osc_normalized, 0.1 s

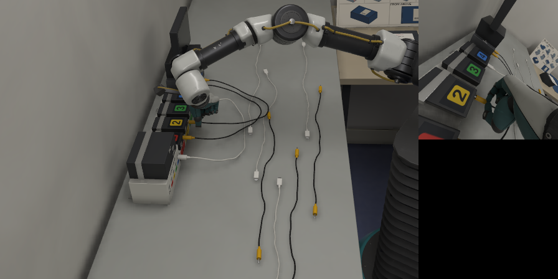R 391 -653 889, 1 -3 -100, -90 -44 0, 0, tips 16 37 107, 19 50 108, 7 45 63, -10 43 56, -22 42 51. Base. Camera 1326 207 1815, -59 -52 -62, -61 79 -8

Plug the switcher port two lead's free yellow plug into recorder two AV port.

[0.004, -0.008, 0.005, 0.000, 0.000, 0.000, 0.99, 0.000, 0.000, 0.000, 0.000, 0.000, 0.000, 0.000, 0.000, 0.000, 0.000, 0.000, 0.000, 0.000, 0.000, 0.000, 0.000, 0.000, 0.000]
